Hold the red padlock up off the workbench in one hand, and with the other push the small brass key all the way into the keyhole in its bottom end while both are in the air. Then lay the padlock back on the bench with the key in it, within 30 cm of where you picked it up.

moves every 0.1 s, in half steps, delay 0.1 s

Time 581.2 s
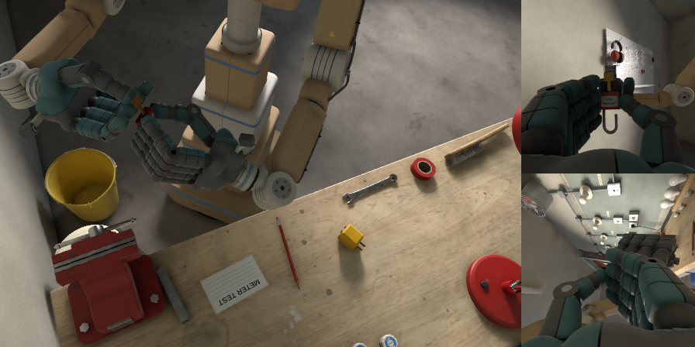C559 R456632359589470466528595489000t500487679i543507683m514507683r486507683l457507683e422647460 L467643354411463527528502596032t500534680i543475683m514475683r486475683l457475683e557649412

R501502504
hold
R500498502
R499498504
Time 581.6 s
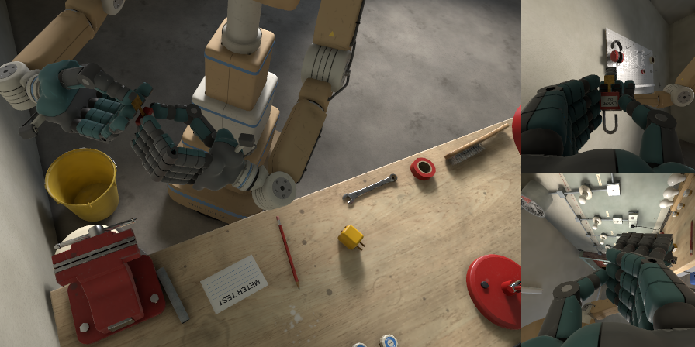C559 R455633359589470466528595489000t500487679i543507683m514507683r486507683l457507683e422647461 L467643354411463527528502596032t500534680i543475683m514475683r486475683l457475683e557649412

R497498505
R497498505
R497498505
R499496504501500506500
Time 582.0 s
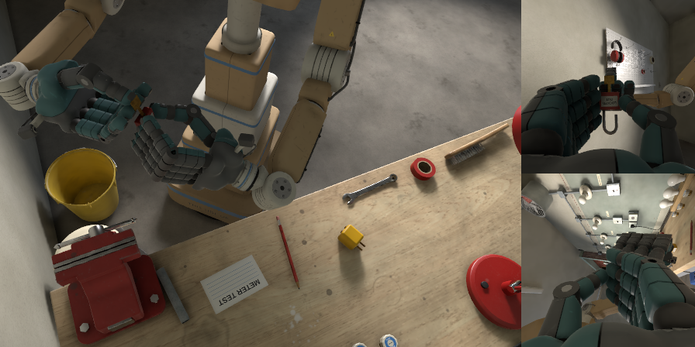C559 R455634359589469467528595489000t500487679i543507683m514507683r486507683l457507683e421647460 L467643354411463527528502596032t500533680i543475683m514475683r486475683l457475683e557649412

R503494504504500514500
R505492503507500521500
R506492501510500525500
R506492501509500519500
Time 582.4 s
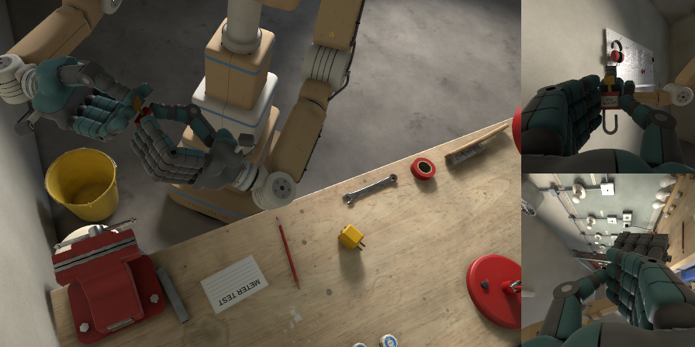C559 R455633359591478466520598491000t500487679i543507683m514507683r486507683l457507683e420647461 L467643354411463527528502596032t500533680i543475683m514475683r486475683l457475683e557649412

R506494501506500513500
hold
hold
hold
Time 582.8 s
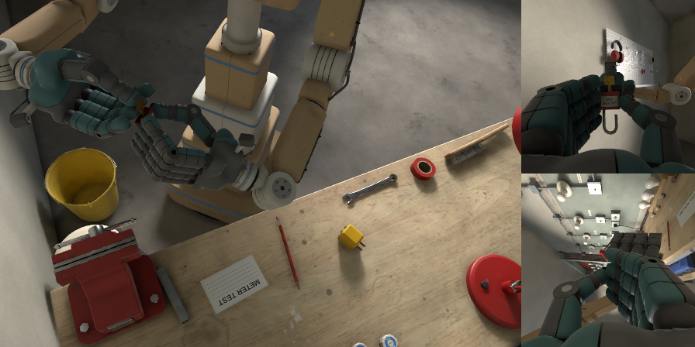C559 R456633359593490465509599496000t500487679i543507683m514507683r486507683l457507683e419646461 L467643354411463527528502596032t500533680i543475683m514475683r486475683l457475683e557649412

R500498502502500500500
R500498502504500499500
R500498500506498499500
R500500498508498497500
R500500498506500497500
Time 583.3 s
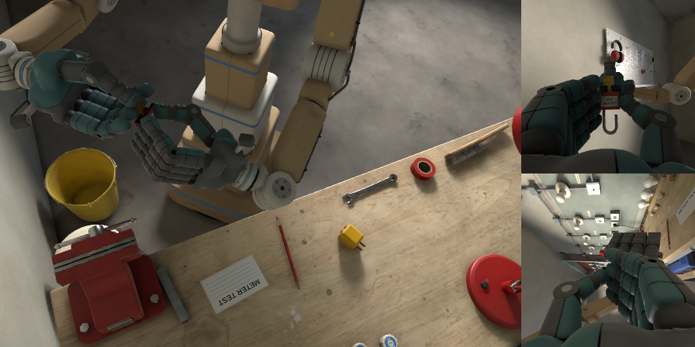C559 R456633358593490466510599499000t500487679i543507683m514507683r486507683l457507683e418646461 L467643354411463527528502596032t500533680i543475683m514475683r486475683l457475683e557649412

R502498500504500499500
Rt500516492i500494497m500494497r500494497l500495497
Rt500502498i500504499m500504499r500504499l500504499
Rt500492501i500511500m500509500r500509500l500511500
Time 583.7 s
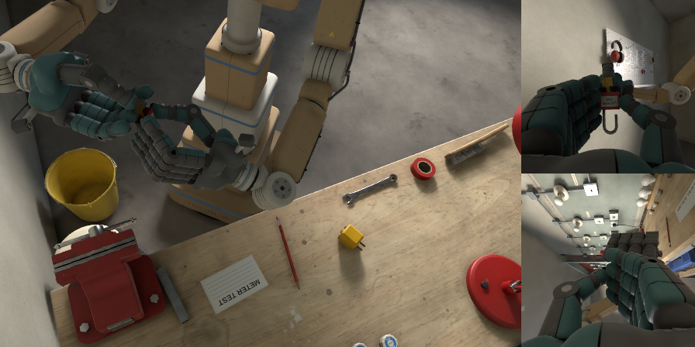C559 R456634358593490466511599502000t500487679i543507683m514507683r486507683l457507683e418645460 L467643354411463527528502596032t500533680i543475683m514475683r486475683l457475683e557649412

Rt500490502i500511501m500510501r500510501l500511501
Rm500511501r500510501
Rt500494501m500510501r500506501
Rm500509501
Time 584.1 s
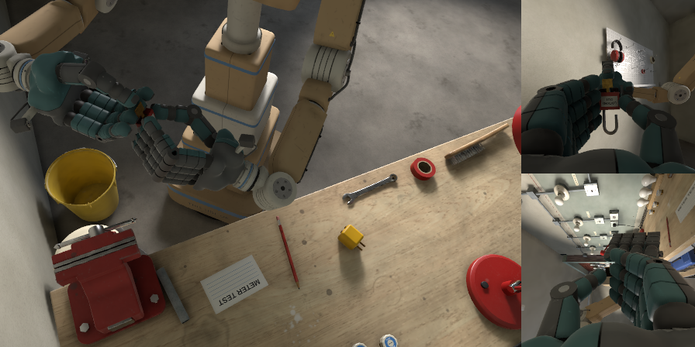C559 R456633358593490466511599502007t500481680i543514683m514514683r486514683l457514683e418645460 L468643354411463527528502596032t500533680i543476683m514476683r486475683l457476683e557649412

hold
R501500504m500508502r500502501
R499500504m500509502
R497498506
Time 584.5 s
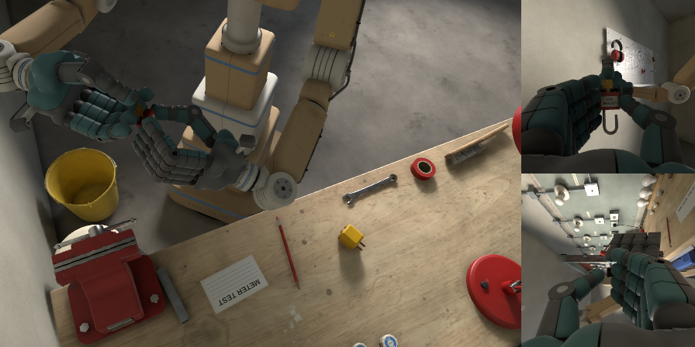C559 R456633358593490466511599502012t500479680i543517683m514517683r486517683l457517683e418645460 L468643353411463527528502596032t500534680i543476683m514476683r486475683l457476683e557649412

R495496507
R493494507503500504500
R495490507504500512500m500508501
R501486504504500528500m500504501
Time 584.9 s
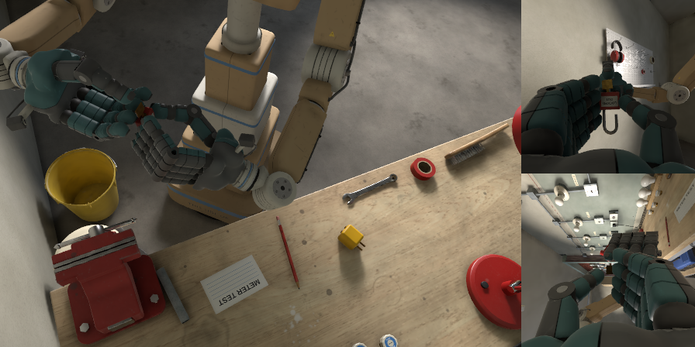C559 R454633358593491465510599503014t500479680i543519684m514519684r486519684l457519684e417645461 L467643354411463527528502596032t500534680i543476683m514476683r486475683l457476683e557649412

R506482503508500541500m500501500
R510482503511500547500m500499500
R510484501513500547500
R510484499515500546500
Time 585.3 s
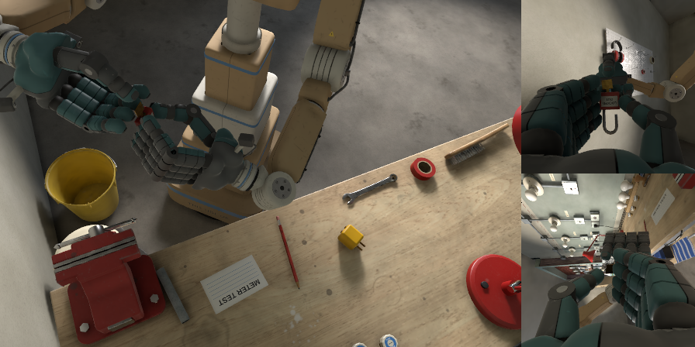C559 R455631359592519466483598508015t500479680i543519684m514519684r486519684l457519684e414642458 L467643354411463527528503596032t500534680i543476683m514476683r486475683l457476683e557649412

R508484499517500546500
R508486501513500539500
R506488501510500529500
R504492501506500515500
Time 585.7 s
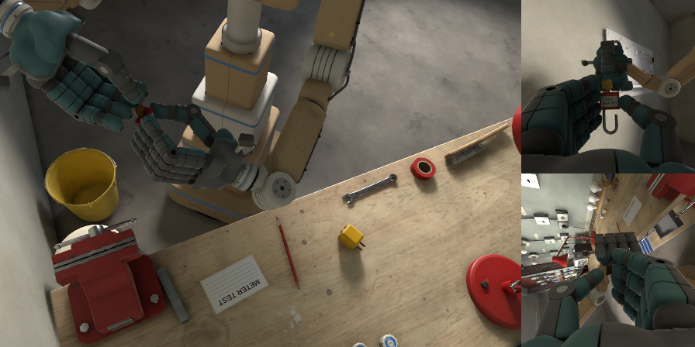C559 R456629358580551469452586519014t500479680i543519684m514519684r486519684l457519684e415635449 L467643354411463527528502596032t500534680i543476683m514476683r486475683l457476683e557649412

hold
R499498504
hold
hold
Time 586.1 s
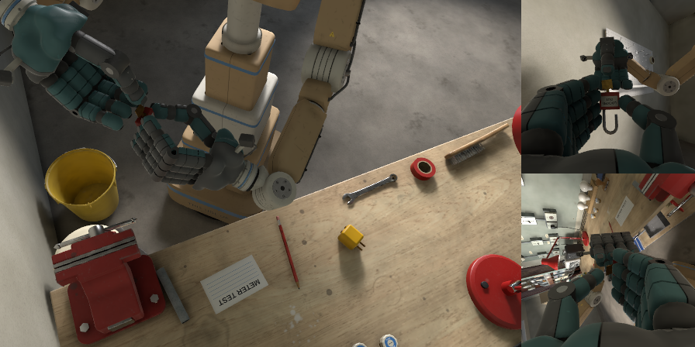C559 R456628358577557471447582521014t500479680i543519684m514519684r486519684l457519684e416634447 L467643354411463527528502596032t500534680i543476683m514476683r486475683l457476683e557649412

hold
R502500502
R504504501
R505506503
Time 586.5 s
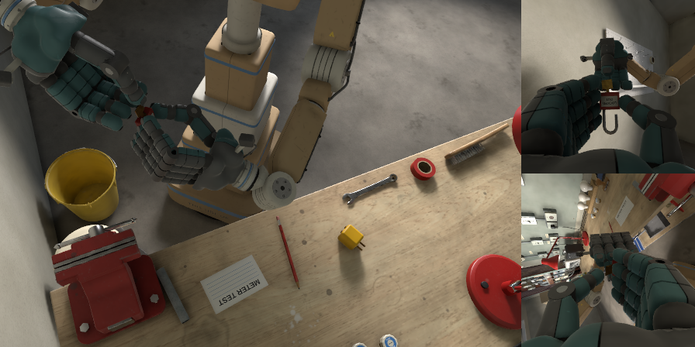C559 R456629358577557471447582521014t500479680i543519684m514519684r486519684l457519684e416634447 L467643354411463527528502596032t500534680i543476683m514476683r486475683l457476683e557649412

R503508506
R503508506
R503506506
R503508506
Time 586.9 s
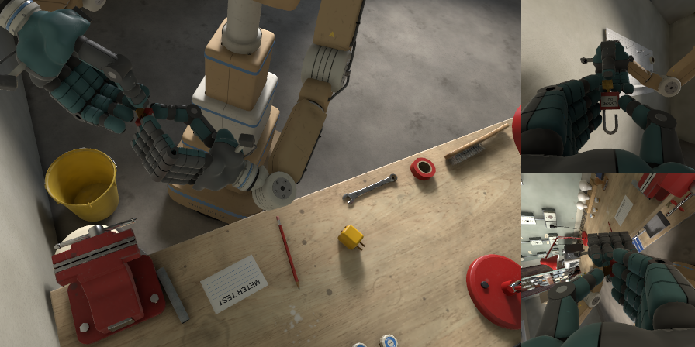C559 R457631358577557471447582521014t500478680i543519684m514519684r486519684l457519684e417635448 L467643354411463527528502596032t500534680i543476683m514476683r486475683l457476683e557649412

R505508505
R503506504
R502508502
R502508502t500501500
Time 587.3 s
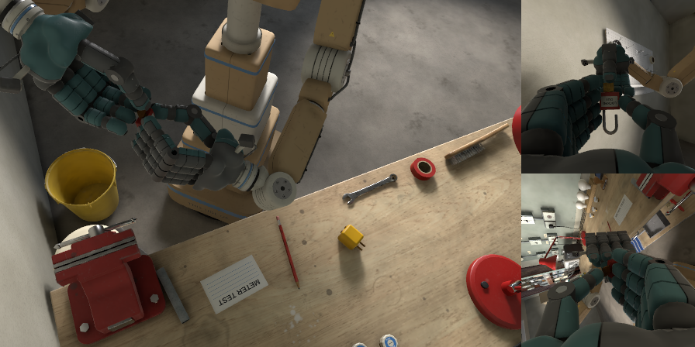C559 R457633358577557471447582521015t500477680i543519684m514519684r486519684l457519684e418636449 L468643354411463527528502596032t500533680i543476683m514476683r486475683l457476683e557649412

R503508504t500502500
hold
Rt500503500
Rt500504500
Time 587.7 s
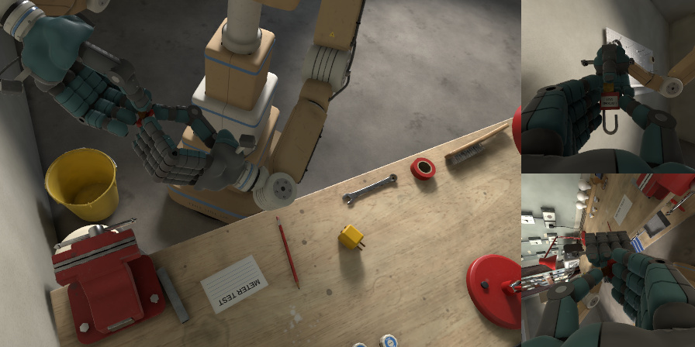C559 R457633358577557470447582520016t500476681i543519684m514519684r486519684l457519684e418637449 L468643354411463527528502596032t500533680i543476683m514476683r486475683l457476683e557649412

hold
Rt500505499
Rt500506499 Lm500510497
hold
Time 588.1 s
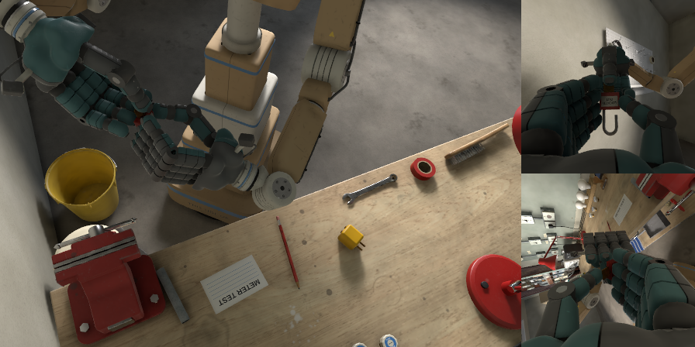C559 R458634358577557471447582520016t500477681i543519684m514519684r486519684l457519684e418637449 L467643354411463527528503596032t500534680i543476683m514476683r486475683l457476683e557649412

R498498502t500506498
R498492502
R497486505
R497480506
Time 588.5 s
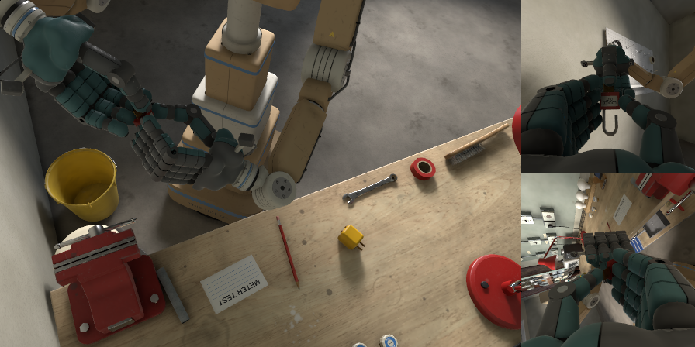C559 R457633358577557471447582521014t500479681i543519684m514519684r486519684l457519684e418637449 L467642354411463527528503596032t500533680i543476683m514476683r486475683l457476683e557649412

R493476509
R486476514
R471476526497500496500t500500499
R457480538497500492500t500498501
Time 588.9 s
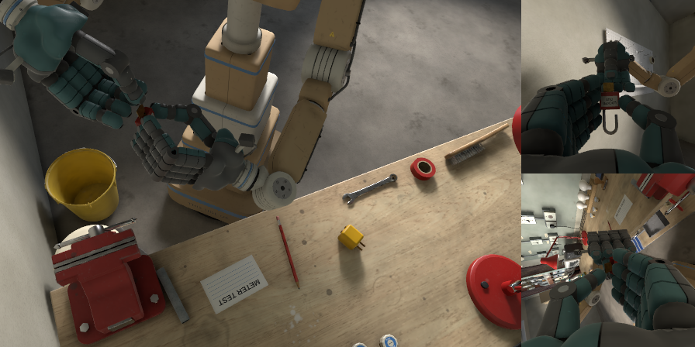C559 R455629360577557471447582521011t500482680i543519684m514519684r486519684l457519684e415635449 L467642353411463527528502596032t500533680i543476683m514476683r486475683l457476683e557649412

R448482546496498488500t500497501
R446484548496498488500
R459488538497500490500
R473492526497500494500
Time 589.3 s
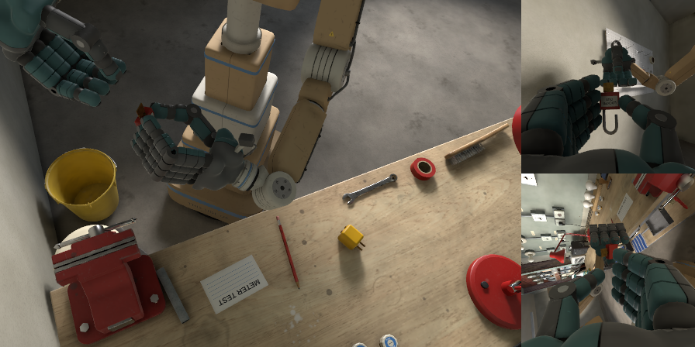C559 R444626369581551469453586519013t500480680i543519684m514519684r486519684l457519684e404635458 L467643354411463527528502596032t500533680i543476683m514476683r486475683l457476683e557649412

R490494512
R501496504t500499500
hold
hold
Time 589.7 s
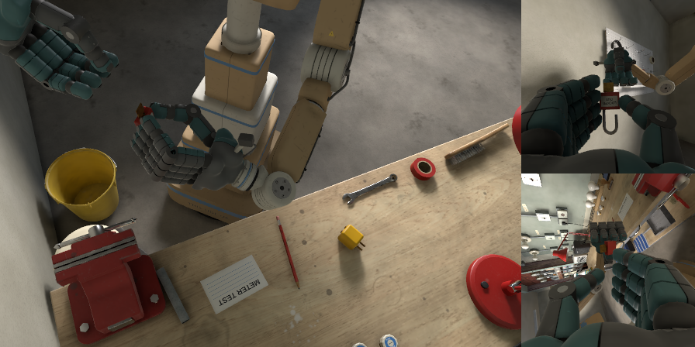C559 R441625371582549469455587518013t500479680i543519684m514519684r486519684l457519684e400635462 L467643354411463527528502596032t500533680i543476683m514476683r486475683l457476683e557649412

L510494501
L518496499
L533498493502500498500
L546498485505500493500
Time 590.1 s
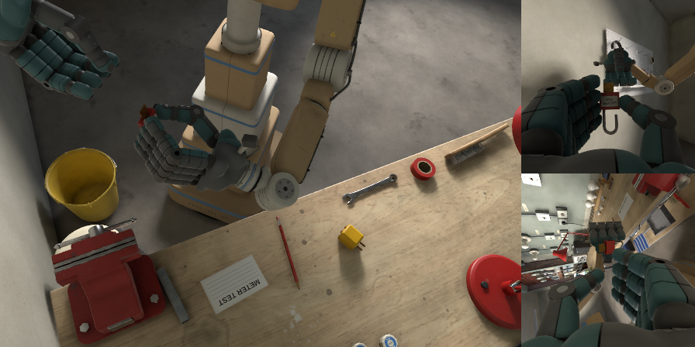C559 R441625371582549469455587518014t500479680i543519684m514519684r486519684l457519684e400635462 L470643353411463527528502596032t500533680i543476683m514476683r486475683l457476683e558649412

L561504473514498484500
L569514462522494473500
L574524453531492461500
L575528447538490452500
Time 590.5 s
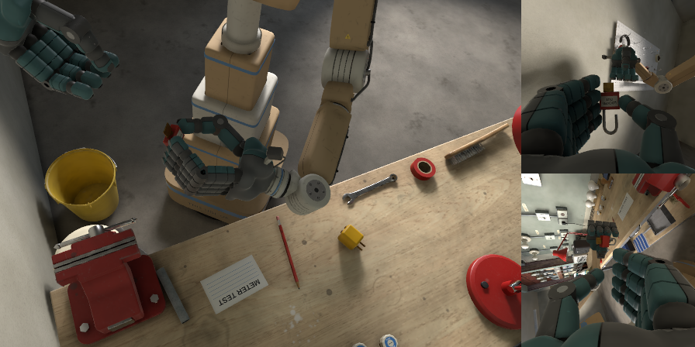C559 R441625371582549469455587518014t500479680i543519684m514519684r486519684l457519684e400635462 L483646346405475520524485596032t500533680i543476683m514476683r486475683l457476683e568649411

L575530447539486448500
L573530447539484448500
L574528451539480450500
L574524453537476450500
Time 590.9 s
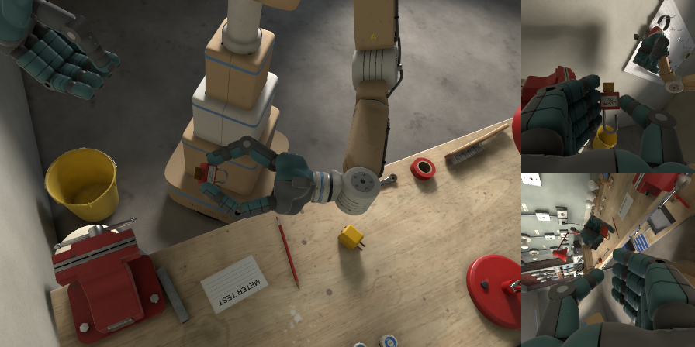C559 R442625371582549469454587518014t500479680i543519684m514519684r486519684l457519684e400635462 L499654333401510508502451587032t500533680i543476683m514476683r486475683l457476683e585645409

L577520459533474449500
L578516463532472451500
L578514467530470453500
L577514471526468454500m500511496r500512496
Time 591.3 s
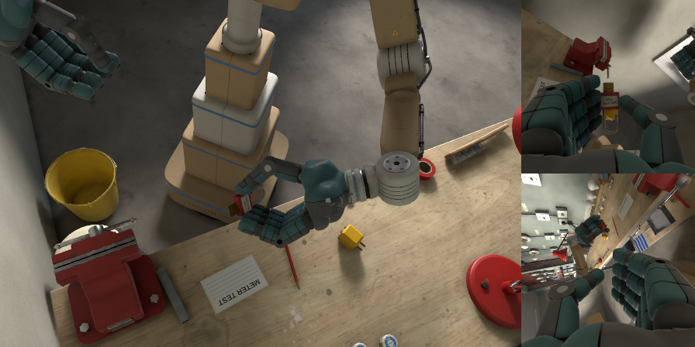C559 R442625371582549469454587518014t500479680i543519684m514519684r486519684l457519684e400635462 L517660324411545496464437569032t500533680i543476683m514476683r486475683l457476683e597638407

L579510475522464455500
L582508478518462455500
L584506482516460455500
L585504486514460458500
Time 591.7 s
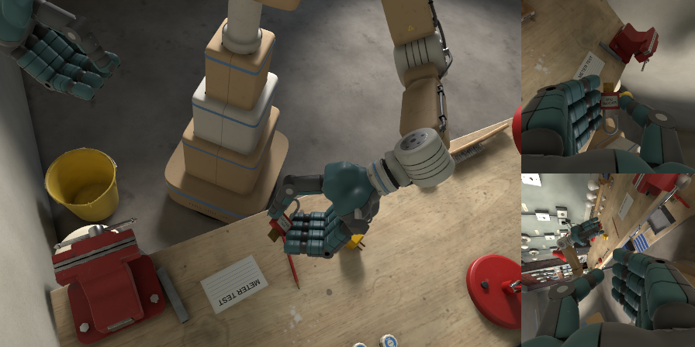C559 R442625371582549469454587518014t500479680i543519684m514519684r486519684l457519684e400635462 L536663317435574484428446544032t500533680i543476683m514476683r486475683l457476683e605632406

L588502492509458460500
L592502495505456461500
L597504499503454461500
L597506501501454464500
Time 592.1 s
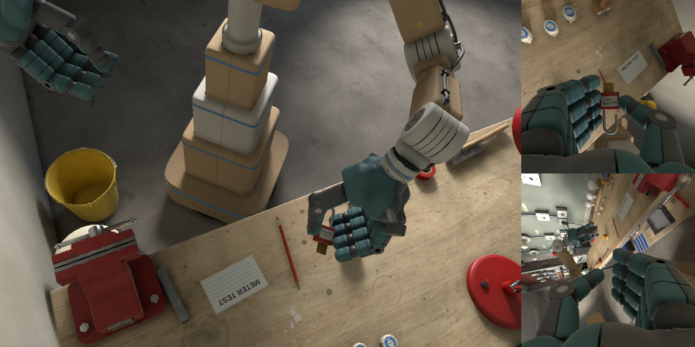C559 R442625371582549469454587518014t500479680i543519684m514519684r486519684l457519684e400635462 L557665314468591472405470513032t500533680i543476683m514476683r486475683l457476683e609629406

L598508504498456468500
L600510506494456469500
L598516508490458471500
L598520508488458473500
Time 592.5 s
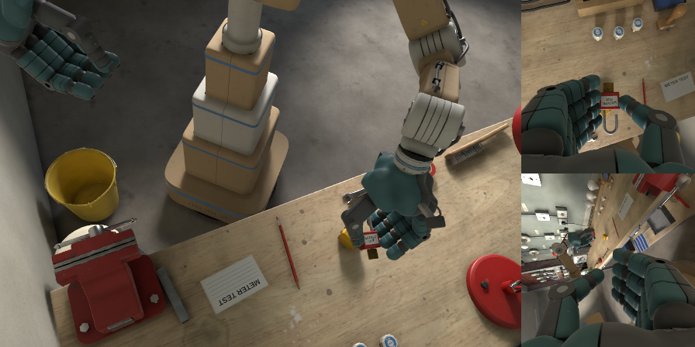C559 R442625371582549469454587518014t500479680i543519684m514519684r486519684l457519684e400634462 L579667314502593464402494480032t500533680i543476683m514476683r486475683l457476683e613629409

L596526509487460478500
L590532508487464480500
L579536505494470485500
L563540499501476492500
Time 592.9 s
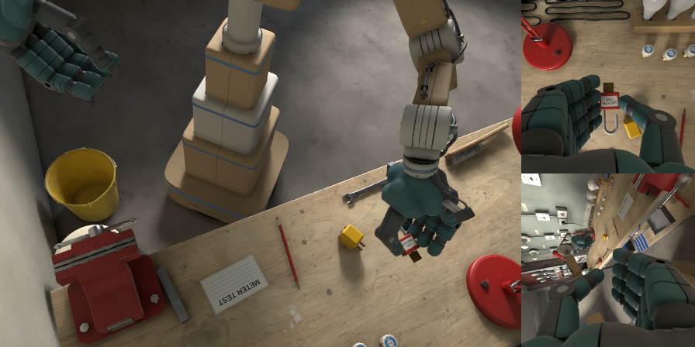C559 R442625371581549469454587518014t500479680i543519684m514519684r486519684l457519684e400634462 L601673315527587460412506453032t500533680i543476683m514476683r486475683l457476683e616632416

L542544494512486502500
L525546490520494511500
L514542488522498515500
L507536491522500515500
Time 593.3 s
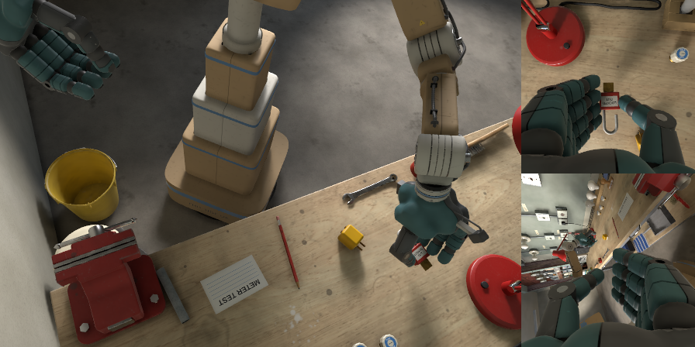C559 R442625371581549469454587518014t500479680i543519684m514519684r486519684l457519684e400634462 L610684313527592472417508445032t500533680i543476683m514476683r486475683l457476683e614631413

L501528496520502513500
L502522500516502512500
L502518502514502510500
L500514502511500507500
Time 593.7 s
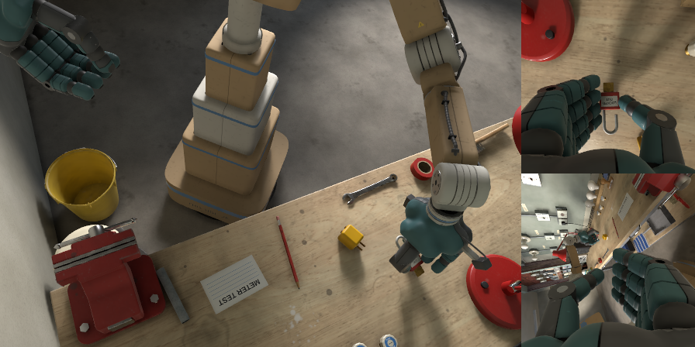C559 R442625371581549469454587518014t500479680i543519684m514519684r486519684l457519684e400634462 L611691311517597486415507447032t500533680i543476683m514476683r486475683l457476683e609628405

L498506502507500505500
L498502502
L501498504500500500500
hold
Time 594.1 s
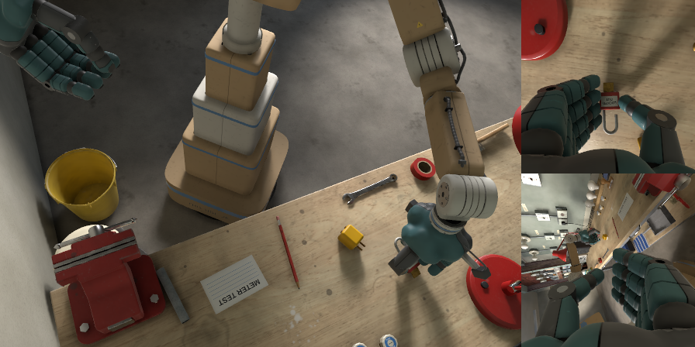C559 R442625371581549469454587518014t500479680i543519684m514519684r486519684l457519684e400634462 L611694311514599490415507448032t500533680i543476683m514476683r486475683l457476683e606626402

hold
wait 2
L498494502
L496494503
Lm500512496r500511497
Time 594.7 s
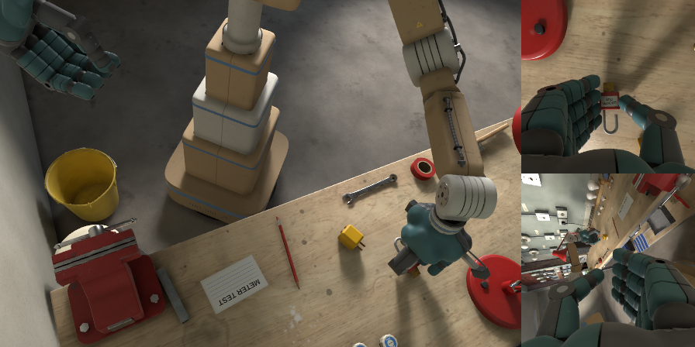C559 R442625371581549469454587518014t500479680i543519684m514519684r486519684l457519684e400634462 L611694311514599490415507448032t500533680i543476683m514476683r486475683l457476683e606626401

hold
hold
L501494504500500502500t500480494i500508498m500510497r500509498l500508498
L501496504501500504500t500485496i500506498m500508497r500507498l500506498
L500498502501500508500t500489498i500505499m500507498r500505499l500505499
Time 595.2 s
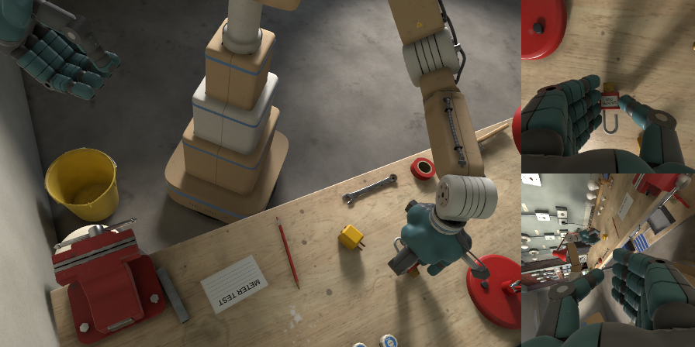C559 R442625371582549469454587518014t500479680i543519684m514519684r486519684l457519684e400634462 L611694311513599491415506448032t500534680i543475683m514475683r486475683l457475683e606626401

L500500502503500508500t500491498i500504499m500506498r500504499l500504499
L502500502507500507500t500492498i500503499m500505498l500503499
L502500500509500509500t500493498r500503499
L502502500509500509500i500502499l500502499
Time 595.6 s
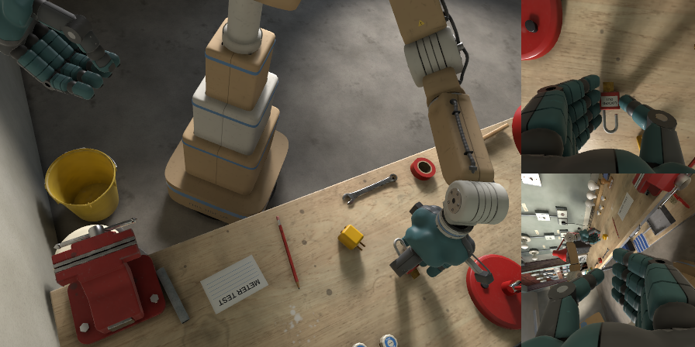C559 R442625371581549469454587518014t500479680i543519684m514519684r486519684l457519684e400634462 L611694311507600494415503448034t500534680i543475683m514475683r486475683l457475683e605624399

L502502502507500507500t500494499m500504499
L501504504505500505500i500502500r500502500l500502500
L501504504505500505500t500495499
hold
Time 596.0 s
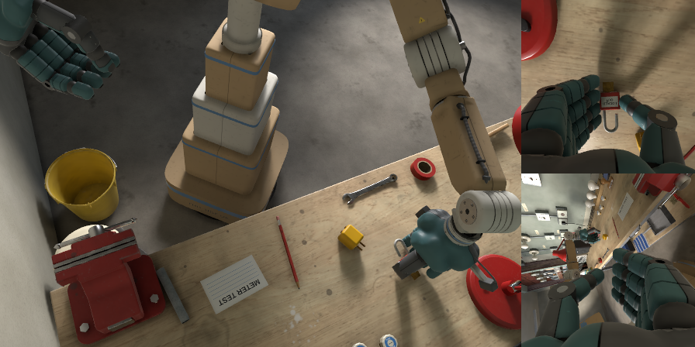C559 R442625371582549469454587518014t500479680i543519684m514519684r486519684l457519684e400634462 L611694310502600499414501448035t500535680i543475683m514475683r486475683l457475683e602619394

Lm500504499
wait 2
Lt500496499i500501500m500503499r500501500l500501500
Lm500502500
Lt500497500
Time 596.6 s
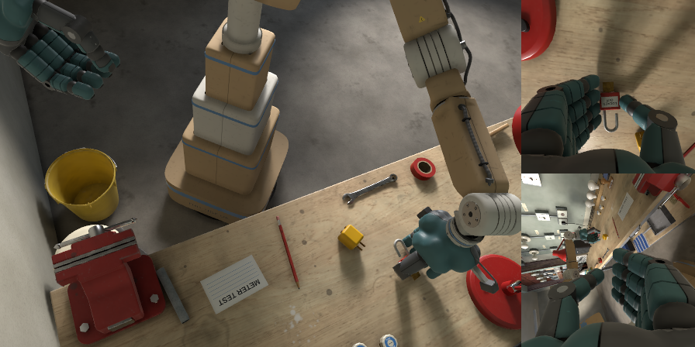C559 R442625371582549469454587518014t500479680i543519684m514519684r486519684l457519684e400634462 L611694310501600500414501448035t500535680i543474683m514474683r486474683l457474683e601618393

L499502506m500501500
Lt500498500i500501500r500501500l500501500
hold
hold
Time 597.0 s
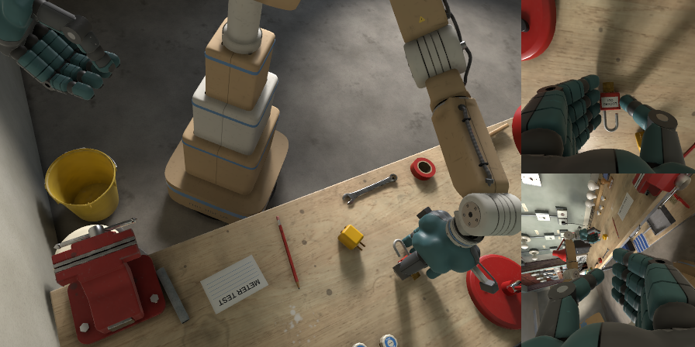C559 R442625371581549469454587518014t500479680i543519684m514519684r486519684l457519684e400634462 L611695310501600500414501448036t500536681i543474684m514474684r486474684l457474684e601618393

Lt500498500i500501500m500501500r500501500l500501500
L499498506t500499500i500501500r500501500l500501500
Lt500501500i500499500m500499500r500499500l500499500
L499496506
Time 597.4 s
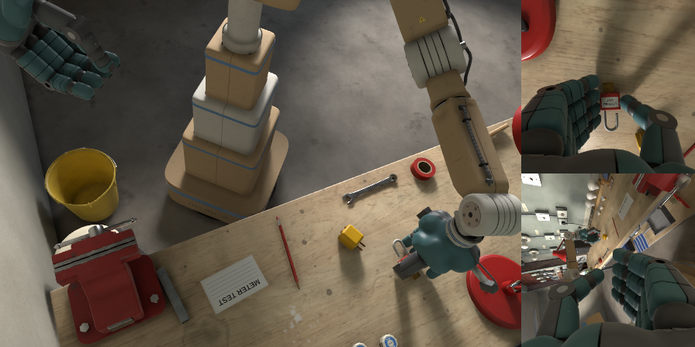C559 R442625371581549469454587518014t500479680i543519684m514519684r486519684l457519684e400634462 L611695310501600500414501448037t500536681i543474684m514474684r486474684l457474684e601618393

L499494506t500501500i500499500m500499500r500499500l500499500
L499492506
L499488506498500498500t500503500i500497500m500497500r500497500l500497500
L497484506495500497500t500508500i500489500m500489500r500489500l500489500
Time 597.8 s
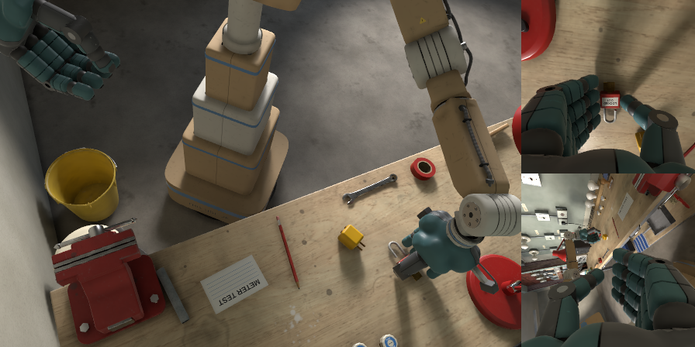C559 R442625371581549469454587518014t500479680i543519684m514519684r486519684l457519684e400634462 L611695310501600500414501448039t500537681i543473684m514473684r486473684l457473684e602618393

L497478506495500493500t500506500
L497472506492500487500t500503500
L495466509488500484500
L494462513483498482500
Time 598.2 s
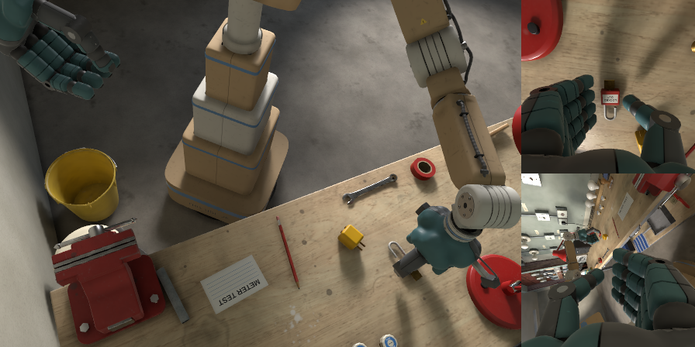C559 R442625371582549469454587518014t500479680i543519684m514519684r486519684l457519684e400634462 L611691310507600496414504448053t500542681i543463684m514463684r486463684l457463684e605621397

L489458520479498481500
L482456527477498479500
L474454534477498479500
L467450539477498481500
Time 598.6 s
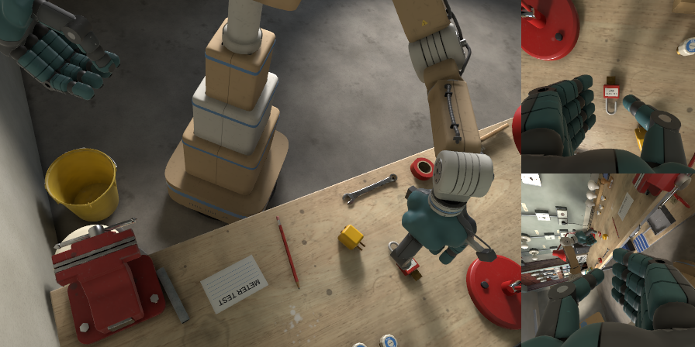C559 R442625371582549469454587518014t500479680i543519684m514519684r486519684l457519684e400634462 L609683313522596481416509446054t500542681i543462684m514462684r486462684l457462684e612628407

L465450539477498483500
L465454539480498485500
L474466530486498488500
L485478520491498491500
